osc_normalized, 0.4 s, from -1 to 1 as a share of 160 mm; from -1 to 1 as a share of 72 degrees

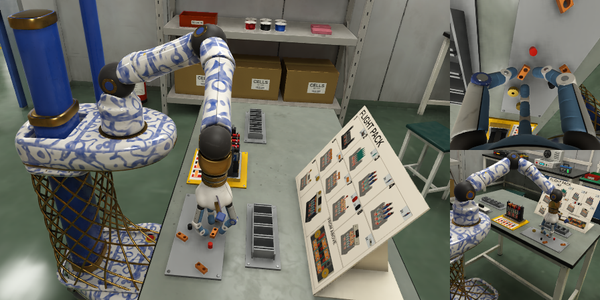R 397 -366 26, 0 1 -100, -96 28 0, 31, tips 0 -24 146, 20 12 147, -20 11 146. Base. Camera 439 -1007 658, -3 85 -53, 100 6 4

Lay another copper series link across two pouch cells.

[-0.001, -0.002, -0.070, 0.000, 0.000, 0.000, 0.57, 0.000, 0.000, 0.000, 0.000, 0.000, 0.000, 0.000, 0.000, 0.000, 0.000, 0.000, 0.000]
